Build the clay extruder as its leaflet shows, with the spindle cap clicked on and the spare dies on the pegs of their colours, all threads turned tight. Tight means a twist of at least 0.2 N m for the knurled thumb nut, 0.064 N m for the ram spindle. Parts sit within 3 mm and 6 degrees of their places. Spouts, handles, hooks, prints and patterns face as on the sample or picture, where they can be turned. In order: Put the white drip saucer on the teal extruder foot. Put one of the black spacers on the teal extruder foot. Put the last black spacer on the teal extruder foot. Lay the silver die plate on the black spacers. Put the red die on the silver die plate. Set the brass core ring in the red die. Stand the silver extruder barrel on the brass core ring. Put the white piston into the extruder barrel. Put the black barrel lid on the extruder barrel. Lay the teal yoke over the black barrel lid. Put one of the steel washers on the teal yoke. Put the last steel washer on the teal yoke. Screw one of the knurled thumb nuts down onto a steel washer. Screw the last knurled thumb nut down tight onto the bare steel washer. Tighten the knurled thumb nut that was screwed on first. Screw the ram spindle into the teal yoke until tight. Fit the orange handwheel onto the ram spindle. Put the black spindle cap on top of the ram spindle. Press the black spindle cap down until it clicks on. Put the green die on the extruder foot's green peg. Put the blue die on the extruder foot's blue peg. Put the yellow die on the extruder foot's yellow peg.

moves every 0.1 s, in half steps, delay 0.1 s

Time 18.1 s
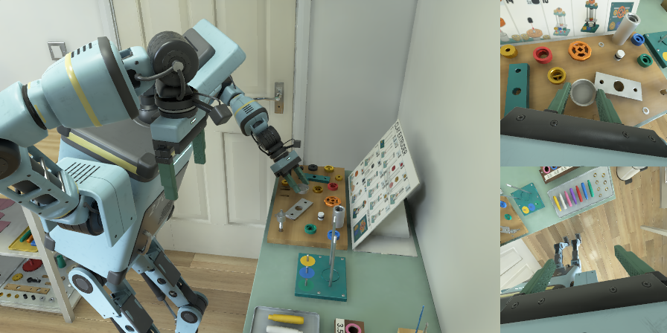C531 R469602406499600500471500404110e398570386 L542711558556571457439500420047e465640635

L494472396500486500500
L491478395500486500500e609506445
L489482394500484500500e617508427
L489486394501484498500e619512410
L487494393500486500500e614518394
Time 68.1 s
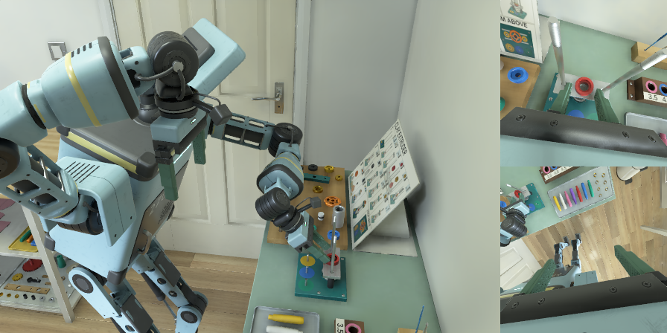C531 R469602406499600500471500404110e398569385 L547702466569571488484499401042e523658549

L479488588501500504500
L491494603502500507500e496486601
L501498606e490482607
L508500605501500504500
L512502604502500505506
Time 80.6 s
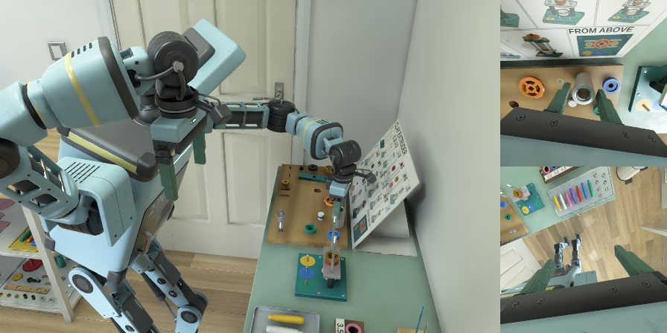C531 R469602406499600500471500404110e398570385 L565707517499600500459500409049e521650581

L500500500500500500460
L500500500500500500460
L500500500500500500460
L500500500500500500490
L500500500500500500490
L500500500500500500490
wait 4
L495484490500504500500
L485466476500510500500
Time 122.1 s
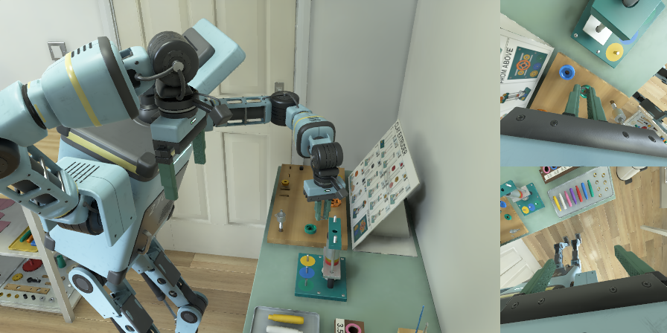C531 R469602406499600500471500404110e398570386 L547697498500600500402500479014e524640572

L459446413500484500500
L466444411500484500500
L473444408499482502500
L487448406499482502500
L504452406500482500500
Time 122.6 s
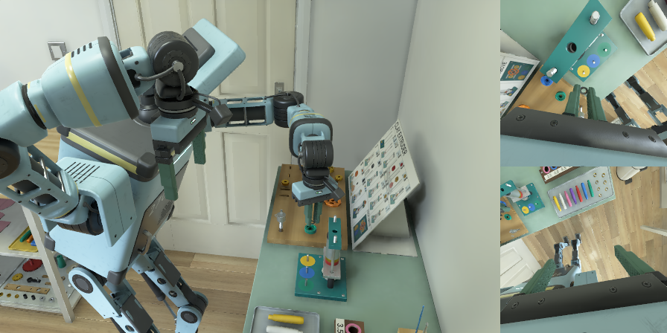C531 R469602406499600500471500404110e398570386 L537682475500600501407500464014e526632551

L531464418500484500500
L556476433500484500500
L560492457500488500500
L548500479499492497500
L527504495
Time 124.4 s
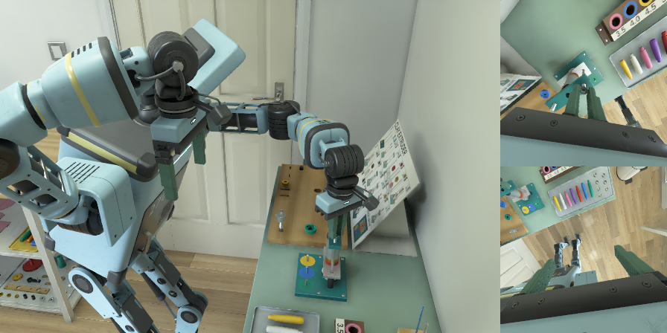C531 R469602406499600500471500404110e398570385 L549676454499600500414500449014e521628525

L500512500
hold
hold
hold
hold
L500508500
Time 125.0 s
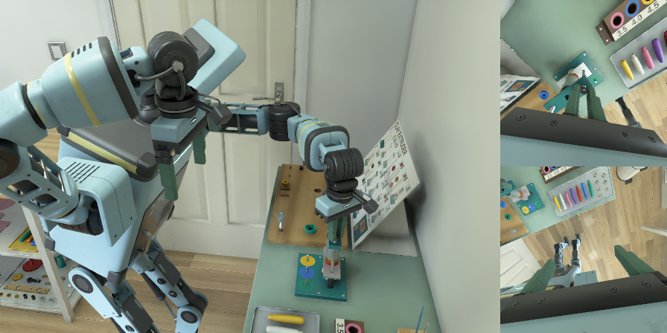C531 R469602406499600500471500404110e398570385 L549678454499600500414500449014e521629526

L500516500
L500518500
L500512500
L500506500
hold
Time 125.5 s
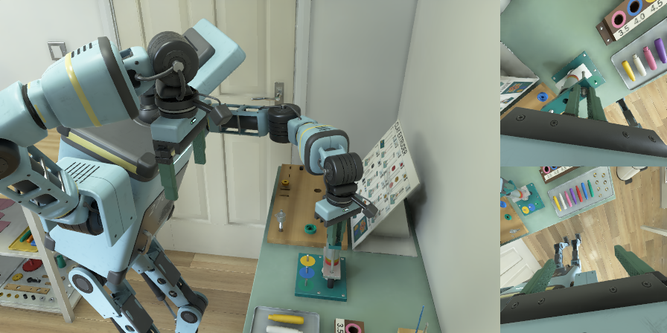C531 R469602406499600500471500404110e398570385 L549681454499600500414500449014e521631526

hold
L500502500500500500510
hold
hold
hold
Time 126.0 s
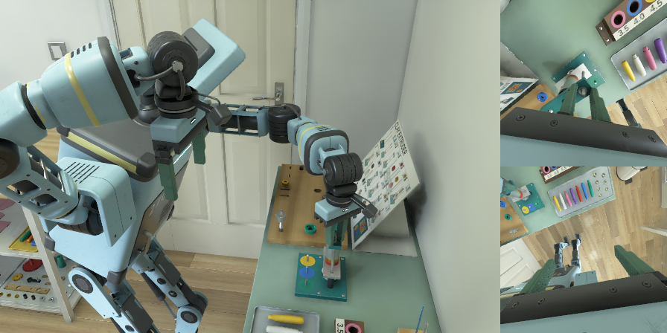C531 R469602406499600500471500404110e398570385 L549681454500600500414500449024e521631526

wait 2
L502482501
L501462504
L491462520
L481476542
L472492568
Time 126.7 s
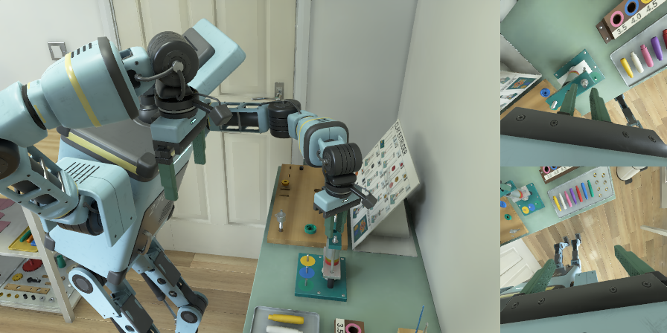C531 R469602406499600500471500404110e398570385 L548675457500600500414500449024e522628528

L465504587
L460514596501502503500
L457520597
L458524595
L458528593500502500504e494510600
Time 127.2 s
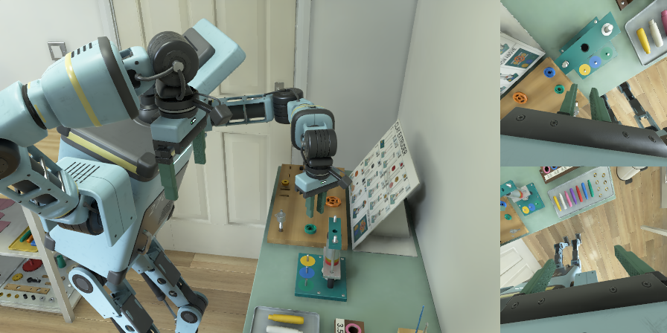C531 R469602406499600500471500404110e398570385 L538677480500600501413500450024e526629554

L461532592e487508595
L461536592
L462540590
L460546590501502503500
L463548587
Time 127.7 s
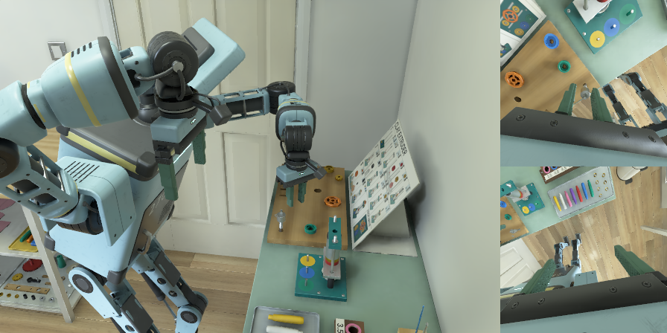C531 R469602406499600500471500404110e398569385 L528687505500600500413500451028e522633580

L464552585
L466558579500502500500
L468566573
L474574561
L481574546
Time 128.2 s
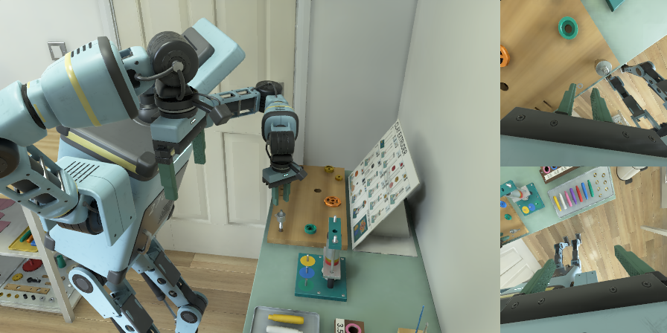C531 R469602406499600500471500404110e398569385 L518703526500600500412500452028e512641601

L488560528
L495542513500502500500e494510506
L499520504
hold
hold
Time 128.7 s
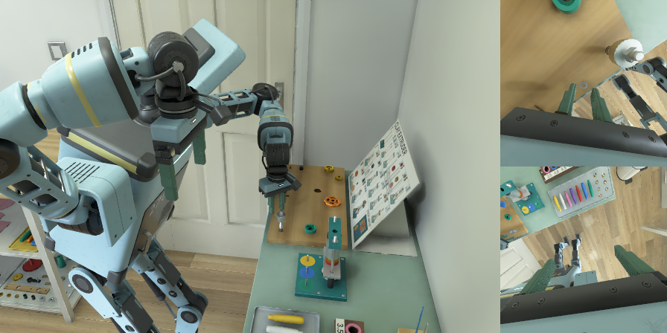C531 R469602406499600500471500404110e398570385 L516715532500600500412500453028e507646607

L500500500
hold
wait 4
L501516498
L501530498
L500528500
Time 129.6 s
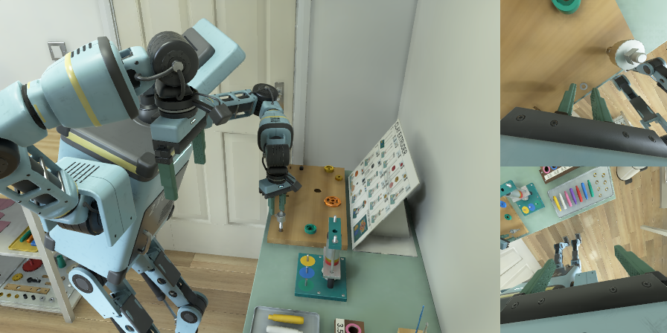C531 R469602406499600500471500404110e398570385 L517717531500600500412500453028e507646607

L500518500
L500510500
hold
L500504500500500500484
hold
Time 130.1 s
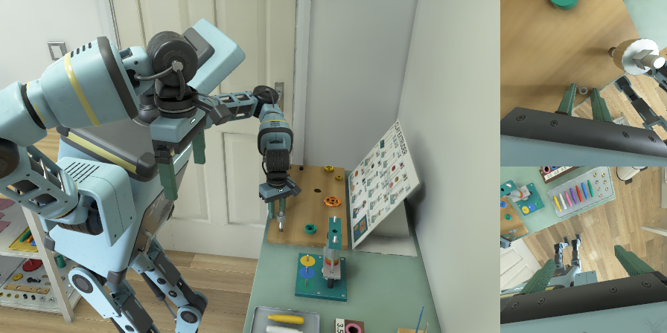C531 R469602406499600500471500404110e398570386 L517720531500600500412500453026e507648606

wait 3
L499504502500500500497
hold
hold
L503478499
L506452494
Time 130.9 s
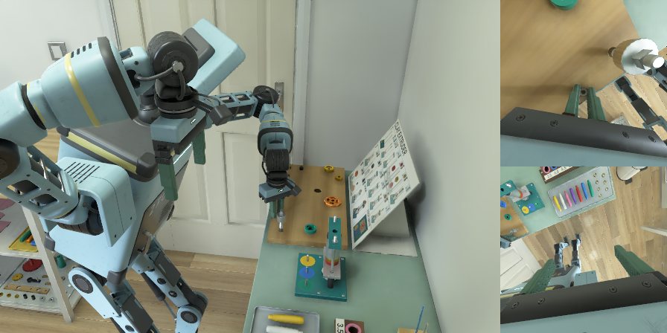C531 R469602406499600500471500404110e398570385 L516719531500600500412500453014e507648606

L514426479500498500500
L522416463e526464469
L533414448e536460453
L538422439500498500500
L542430434
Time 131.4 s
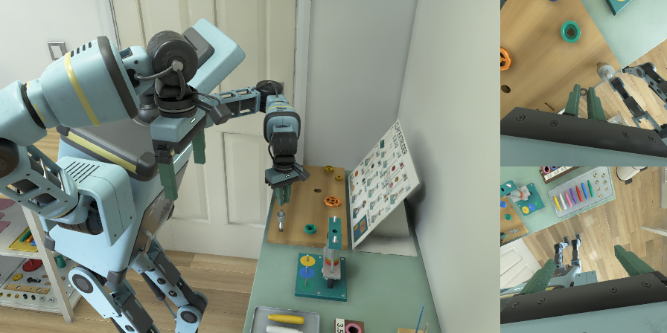C531 R469602406499600500471500404110e398569386 L522699522500600500412500452014e512640601

L546436429500498500500
L548442426
L548446424
L551450423500498500500
L552454419
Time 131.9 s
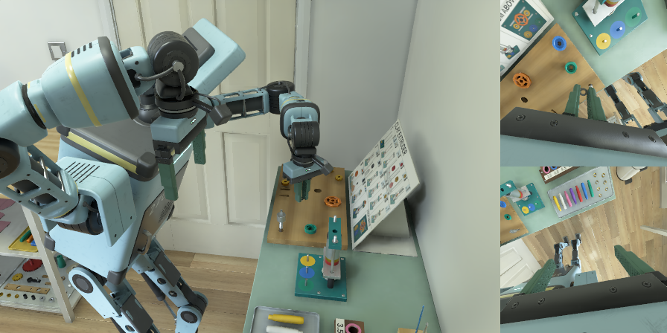C531 R469602406499600500471500404110e398570386 L535683503500600500413500451014e522634581

L553460417e517474410
L553466417e511474408
L552476419501498498500
L549488426
L536500445498498499500
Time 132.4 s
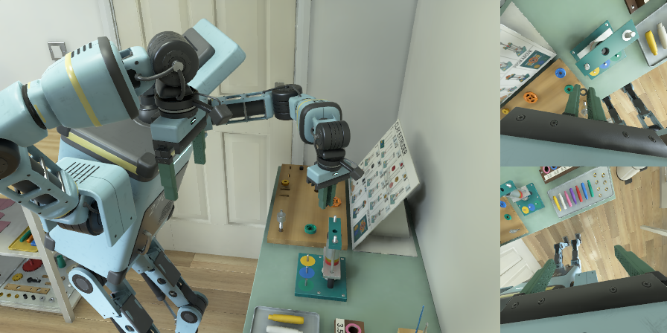C531 R469602406499600500471500404110e398570386 L548674481499600501414500450014e526627557

L525506466
hold
L503502497501500498500
hold
hold
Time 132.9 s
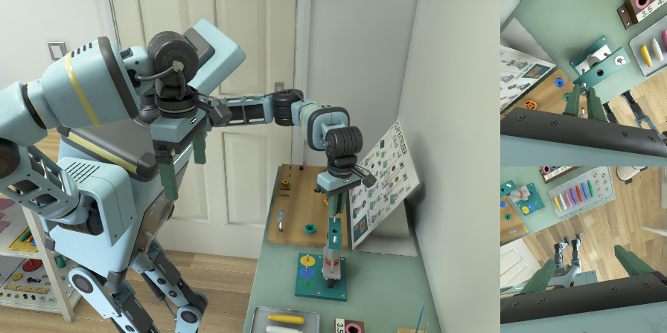C531 R469602406499600500471500404110e398570386 L552674475499600500414499449014e525628547

hold
hold
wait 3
L503506499
L503510497
L501512496
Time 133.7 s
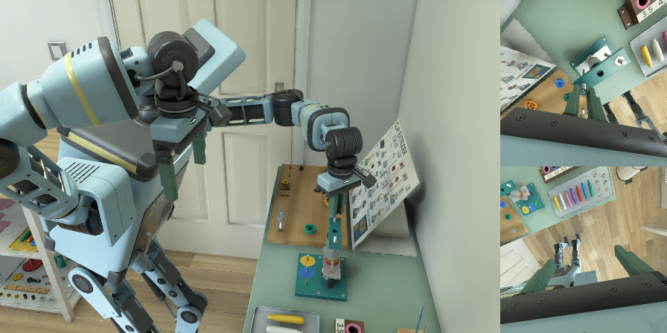C531 R469602406499600500471500404110e398570385 L553675474500600500414500449014e525628546

L501510498
L500512500
L500512500
hold
L500502500
